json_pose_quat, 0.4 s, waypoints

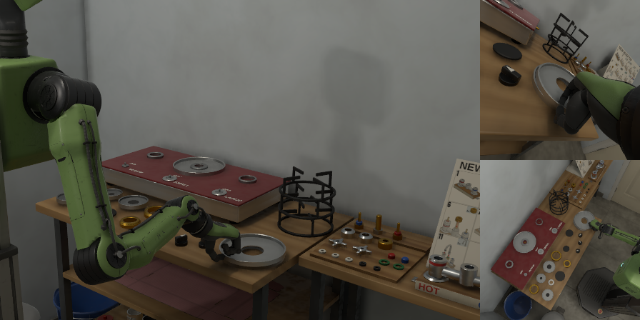R 427 -308 811, 18 -6 -98, 93 -30 19, 0, tips 18 38 106, 19 52 107, 6 43 71, -10 40 63. Base. Camera -723 -1276 1559, 74 60 -30, 63 -77 2
{"arm": {"position": [0.427, -0.308, 0.811], "rotation": [0.076, 0.805, 0.585, 0.058], "gripper": 0.000, "thumb": [0.018, 0.038, 0.106], "index": [0.019, 0.052, 0.107], "middle": [0.006, 0.043, 0.071], "ring": [-0.010, 0.040, 0.063]}, "base": [0.000, 0.000, 0.000]}

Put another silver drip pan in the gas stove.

{"arm": {"position": [0.428, -0.309, 0.815], "rotation": [0.077, 0.805, 0.585, 0.057], "gripper": 0.001, "thumb": [0.023, 0.067, 0.081], "index": [0.026, 0.025, 0.081], "middle": [0.006, 0.043, 0.067], "ring": [-0.010, 0.040, 0.059]}}
